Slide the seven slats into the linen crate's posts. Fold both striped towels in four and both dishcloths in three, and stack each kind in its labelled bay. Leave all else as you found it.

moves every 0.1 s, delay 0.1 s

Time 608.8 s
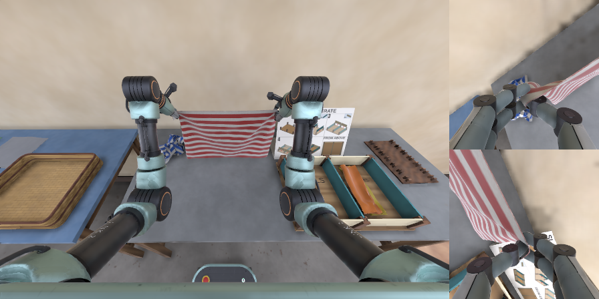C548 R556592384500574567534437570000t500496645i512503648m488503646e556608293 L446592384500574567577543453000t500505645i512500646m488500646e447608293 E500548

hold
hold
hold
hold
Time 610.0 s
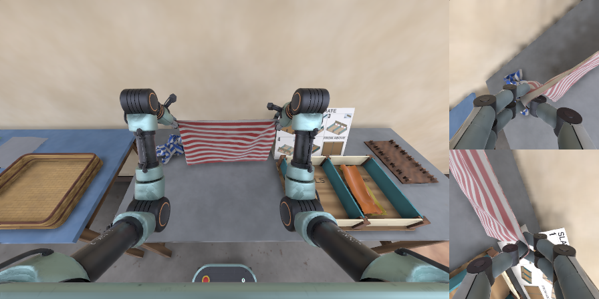C548 R556600376499577564531440573000t500496645i512503648m488503646e556614288 L445600376501577564575542448000t500505645i512500646m488499646e445614287 E500548

R501524475496498499500 L499523474496504502500
R501523475496498499500 L499523474496504503500
R500523474496498499500 L499523475496504503500
R500522474496498499500 L500522475496503503500
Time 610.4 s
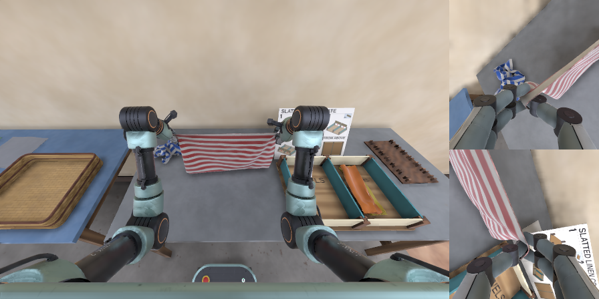C548 R557610366498580559528443577000t500496645i512503648m488503646e556621279 L445610365502580560570541442000t500505645i512500646m488499646e445621278 E500548

R500522474496498499500 L500522475496503503500
R501522474496498499500 L500523473496504502500
R501522473496498499500 L500522473496504502500
R500522473495498499500 L499522473495505503500
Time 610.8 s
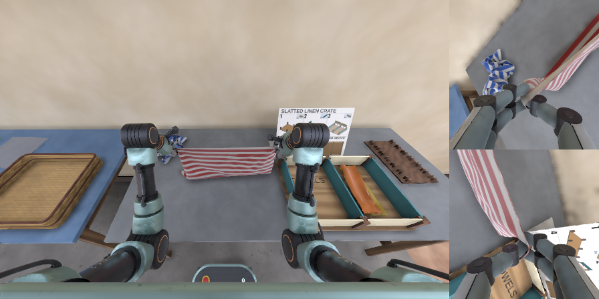C548 R557620355498583555525447581000t500496645i512503648m488503646e556626268 L445620355502583555566540436000t500505645i512499646m488499646e446626268 E500548

R500521473495498499500 L499521473495505503500
R501521473495497499500 L499521473495506502500
R501521472495497499500 L499521472496506502500
R501520472495497499500 L499519472496506502500
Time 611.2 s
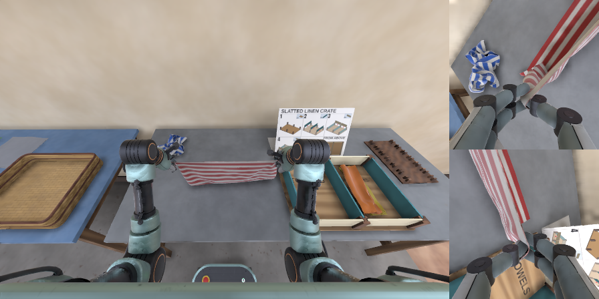C548 R557629344497587549521453586000t500496645i512503648m488503646e557631257 L445630344503587549559538429000t500505645i512499646m488499646e445631257 E500548

R501518471495497499500 L499518471495506503500
R501517471494496499500 L499517471494507503500
R501517470493496498500 L499517471493508503500
R501513474494496498500 L499513474494507503500
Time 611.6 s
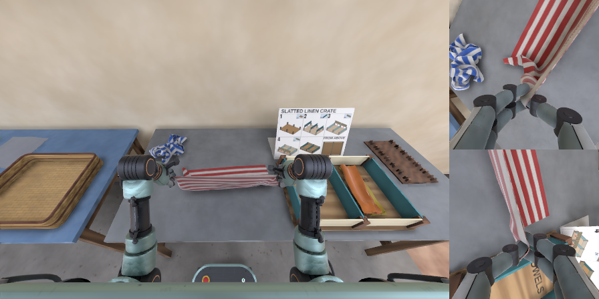C548 R557638332496591542516459590000t500496645i512503648m488503647e558633246 L444638331504591542550535421000t500505645i512500646m488499647e444633246 E500548

R500510478495497499500 L499510478495506503500
R501507483496497499500 L499508483496504502500
R501504488497498499500 L499504488497503501500
R501502494 L499502494
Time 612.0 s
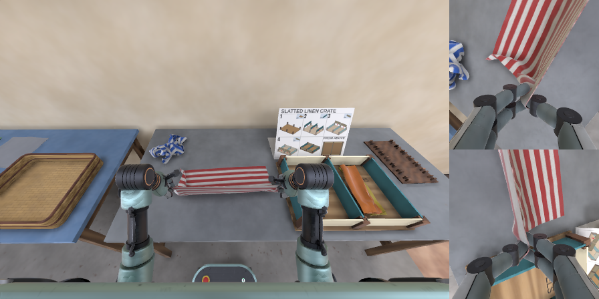C548 R557642323496593536511465593000t500496645i512503648m488503647e558634239 L444642323504593536543531415000t500505645i512500646m488499647e444634238 E500548

hold
hold
L500499500
hold
hold
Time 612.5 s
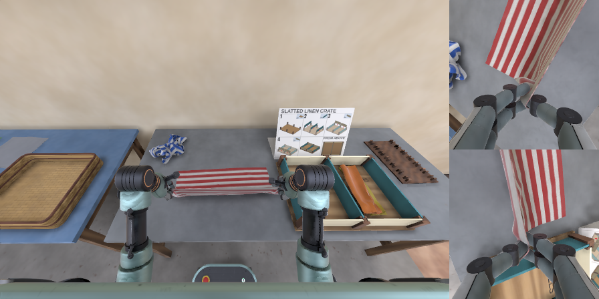C548 R557642322496594534510466593000t500496645i512503648m488503647e558634238 L444642322504594535542530414000t500505645i512500646m488499647e443634237 E500548

hold
R501499503 L499499503499500501500
R500499507499500500500 L499499507499501501500
R500499513 L499498512499502501500
R500499518499499499500 L499498517499502501500
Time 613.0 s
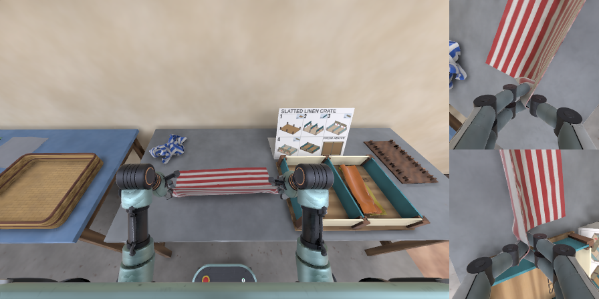C548 R557642324496594534510467594000t500496645i512503648m488503647e558634240 L444642323503594534541529414000t500505645i512500646m488499647e444634239 E500548

R500498522498498499500 L499499520498502501500
R500498524 L499499522498503501500
R500500524497499500500 L498500523497503501500
R499502523495499500500 L498501522495503501500
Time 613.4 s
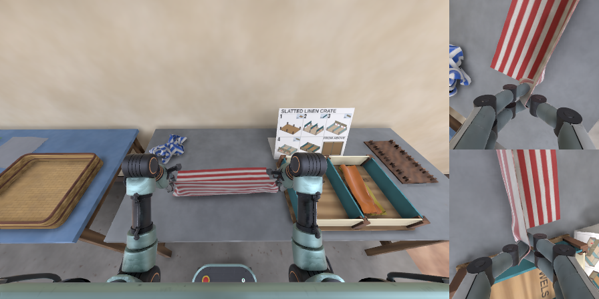C548 R557642332497595531508469595000t500496645i512503648m488503647e558633249 L444642331503595531538528412000t500505645i512500646m488499647e443633248 E500548

R500506523494499499500 L498505521494503501500
R500510523494499499500 L498510520494503501500
R500514522494499500500 L498514520494503501500
R500516521494498500500 L498516519494503501500
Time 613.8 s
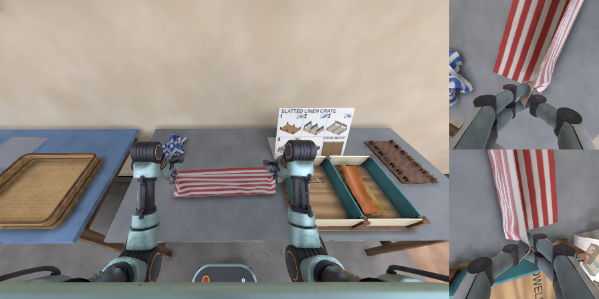C548 R556645341497597523507477597000t500497645i512503648m488503647e558630260 L443645339503597523533521408000t500505645i512500646m488499647e442630259 E500548

R500517520493498500500 L498517519493503500500
R500517520493499499500 L498517519493503500500
R500516521494499499500 L498516519494503501500
R500515521494499500500 L498515519494503501500
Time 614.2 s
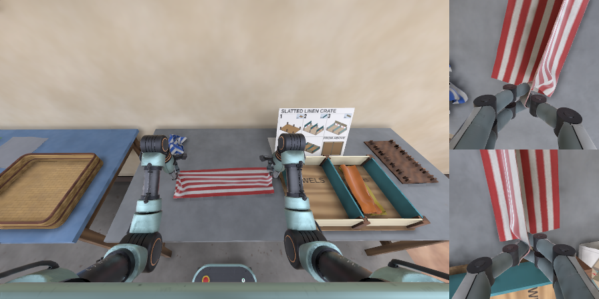C548 R556653349497599513504488599000t500497644i512503648m488503647e558626269 L443653347504599513529511405000t500505645i512499647m488499647e441627267 E500548

R501514521493499500500 L499514519493503500500
R501514521493499500500 L499514519493503500500
R501515521493499500500 L498515519493503500500
R501515520494499500500 L498515519493503500500
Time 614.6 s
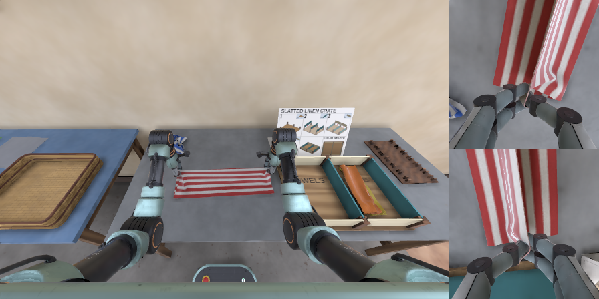C548 R555659358496600502503498600000t500497644i512503648m488503647e558620279 L443660355503600502525501403000t500504645i512499647m488499647e441622277 E500548

R501516519494499500500 L498515518494502500500
R501516518495499500500 L498516516495502500500
R501514515496499500500 L498515514496502500500
R501512513496499500500 L498512512497502500500
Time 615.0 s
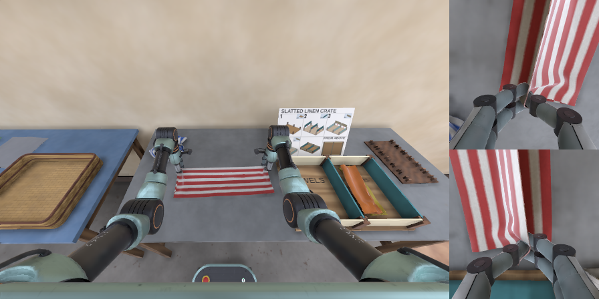C548 R555667366496600492501508600000t500497644i512503648m488503647e558611290 L442667362503600492521491403000t500504645i512499647m488499647e441614287 E500548

R501509509 L499509508498502500500
R502505506499500499500 L499505505498501500500
R502502502 L499501502
hold
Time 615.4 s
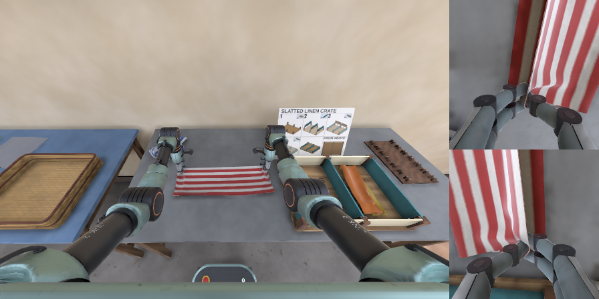C548 R555672369497599488500512599000t500497644i512503648m488503647e558603297 L442672365503599487518487403000t500504645i512499647m488499647e441608293 E500548

hold
hold
hold
R502503502500500500500 L498504502500501500500
R502508504499500500500 L498508503500502499500
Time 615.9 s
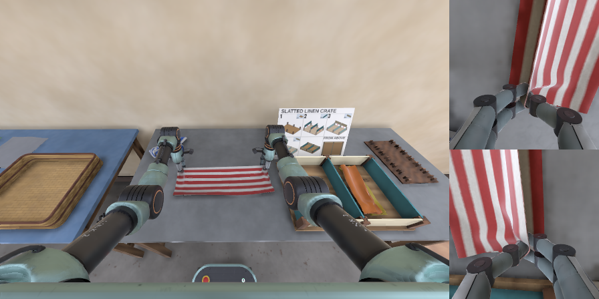C548 R555672370497599488500512599000t500497644i512503648m488503647e558602298 L442672365503599487518487403000t500504645i512499647m488499647e441608294 E500548

R502510506 L498510504500503499500
R502509504 L498510503500503500500
R502504502500500500500
R502500500 L499500500
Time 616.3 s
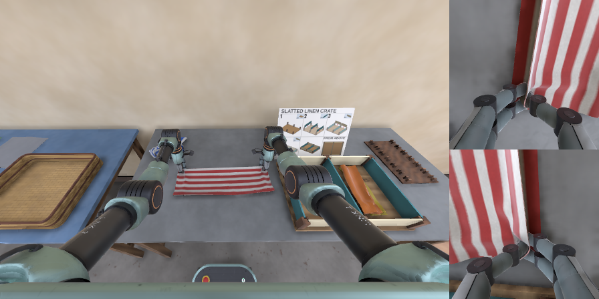C548 R555676371497599486500514599000t500497644i512503648m488503646e558595303 L442676367503599486515486402000t500504645i512499647m488499647e440604296 E500548

hold
hold
hold
R502501499t500524484i500477486m500480488 L499500500t500475484i500519488m500520488
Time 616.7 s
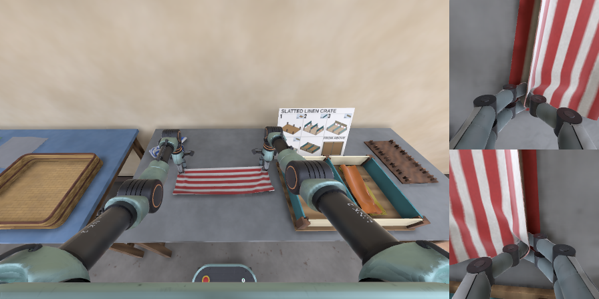C548 R555676372497599486500514599000t500497644i512503648m488503646e558592305 L442677367503599487514486402000t500504645i512499647m488499647e441604297 E500548

Rt500508493i500492493m500494495 L499500499499500499500t500491493i500504495m500505495
Rt500487500i500512498m500513499 L499499500t500512499i500485499m500485499
Rt500478502i500520499m500521501 L499499501t500521501i500479500m500479500
R502499500t500476503i500521499m500522501 L499499502t500523502i500477500m500476501
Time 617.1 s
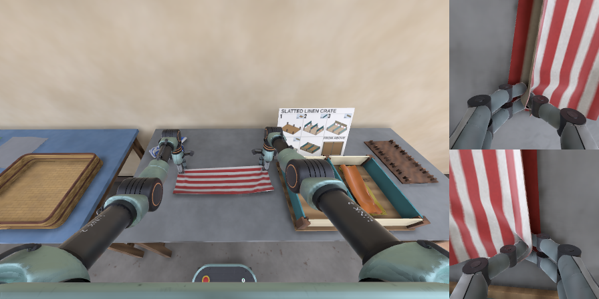C548 R555677372497599486500514599000t500492643i512509646m488508645e558591305 L442677367504599486514485402000t500509643i512492646m488493645e440603297 E500548

Rt500486501i500514500m500514501 L500498502t500514502i500486501m500485501
Rt500496500i500505500m500505500 L500498502t500504500i500494500m500494500
R500499499e500489505 L500498502m500500501
Rm500499500e500488506 Lt500499500i500501500m500501500
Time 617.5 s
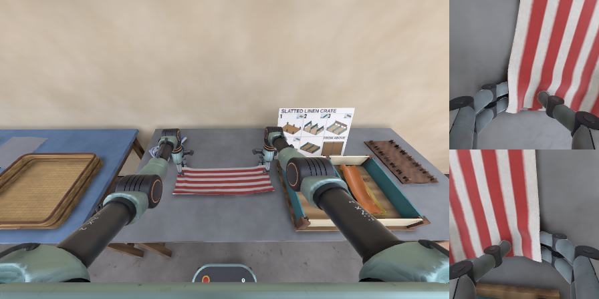C548 R555677372497599486500514599035t500474645i512525646m488525646e559590306 L442677368504599486514485402035t500526645i512475646m488475646e440601299 E500548

hold
R500499498
hold
hold
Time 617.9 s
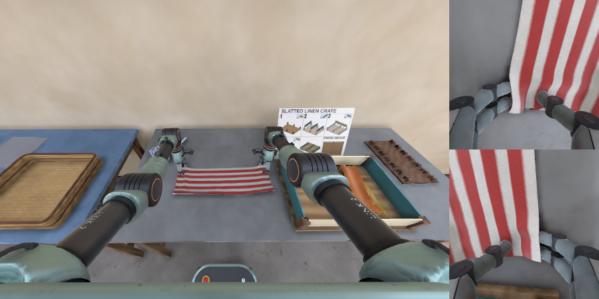C548 R555677372497599486500514599034t500474645i512525646m488524646e559587307 L442677369504599486514485402033t500526645i512476646m488476647e440600299 E500548

R500499500502500500500t500498500i500502500m500502500e500519490 L500499500503501501500t500502500i500498500m500498500
R500497501504500500500t500491500i500509500m500510500 L501498500505501501500t500510500i500490500m500490500
R500497499506500500500t500491500 L501498500506500500500
R500497500507500500500 L501497501507500500500
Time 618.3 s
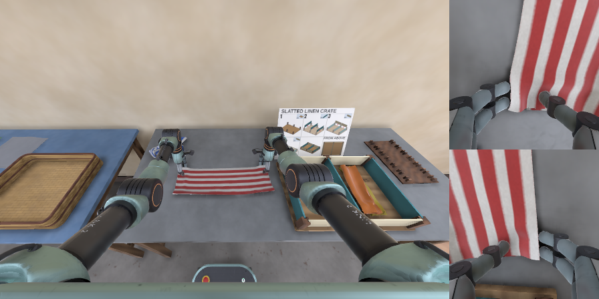C548 R555676373497599490500510599043t500469645i512529646m488529647e559594303 L442676369503599490513490401043t500531646i512471646m488471647e440604297 E500548

R500499500507500500500 L500498501507500500500
R500498502507500500500 L500498502507500500500
R500497502506500500500 L500498502506500500500
R500496502505500500500 L500496502505500500500
